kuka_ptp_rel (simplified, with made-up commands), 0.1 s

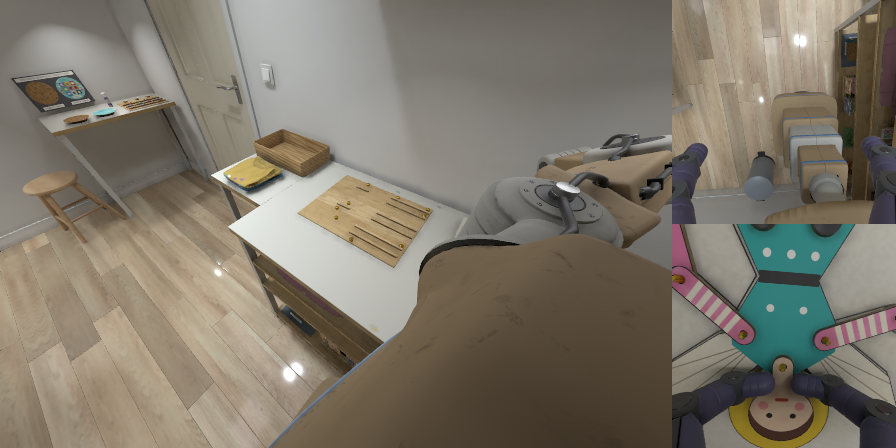R joints 92 115 -127 52 -59 21 28, -58 -747 19, 0 0 -100, 100 9 0, 11, tips 0 -15 130, 0 13 131. L joints 155 0 -137 81 -58 70 -106, 384 142 410, 0 0 -100, 0 -100 0, 126, tips 0 75 146, 0 -74 147. Torso joints 512. Base. Head -50 45. Camera 70 -66 584, 45 -54 -71, -77 -64 0

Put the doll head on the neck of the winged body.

R: GRIP(14.8)
R: SET_thumb({thumb_x 0.0, thumb_y -2.6, thumb_z 0.6})
R: SET_index({index_x 0.0, index_y 3.0, index_z 0.5})
